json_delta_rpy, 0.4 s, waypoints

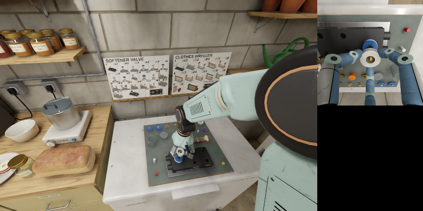R 373 42 141, 1 0 -100, 50 87 0, 36, tips 0 -25 146, 23 13 147, -23 13 147. Base. Camera 56 197 704, 77 -12 -63, -15 -99 0

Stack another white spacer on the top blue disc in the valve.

{"arm": {"position": {"x": 0.0, "y": 0.1, "z": -29.3}, "rotation": {"roll": -0.1, "pitch": 0.0, "yaw": 0.0}, "grip": 0.16, "thumb": {"thumb_x": 0.0, "thumb_y": 4.6, "thumb_z": -1.2}, "index": {"index_x": -6.3, "index_y": -3.6, "index_z": -2.4}, "middle": {"middle_x": 6.0, "middle_y": -3.5, "middle_z": -2.3}}, "base": {"forward": -0.3, "left": 0.0, "turn_left": 0.0}}
